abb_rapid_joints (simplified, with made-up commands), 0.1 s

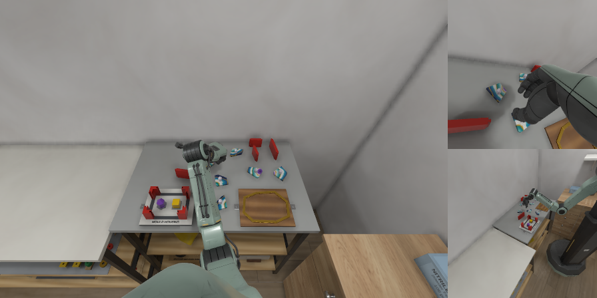R joints -71 25 100 -26 -92 47, 355 578 108, 0 16 -99, 95 32 6, 39, tips 20 28 149, 30 87 150, 8 86 150, -14 49 79. Torso joints 645. Base. Head 56 45. Camera 76 67 778, 40 59 -71, 83 -56 0
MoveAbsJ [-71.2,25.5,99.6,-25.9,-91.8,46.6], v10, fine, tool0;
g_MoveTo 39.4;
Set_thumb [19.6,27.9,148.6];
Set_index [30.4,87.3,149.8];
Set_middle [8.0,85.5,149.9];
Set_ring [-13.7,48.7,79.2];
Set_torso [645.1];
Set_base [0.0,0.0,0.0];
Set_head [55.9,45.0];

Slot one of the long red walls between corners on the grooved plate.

MoveAbsJ [-66.7,26.9,96.7,-26.8,-90.0,50.2], v400, fine, tool0;
g_MoveTo 30.3;
Set_thumb [19.6,29.9,148.6];
Set_index [30.4,82.3,149.8];
Set_middle [8.0,80.5,149.9];
Set_ring [-13.7,48.7,79.3];
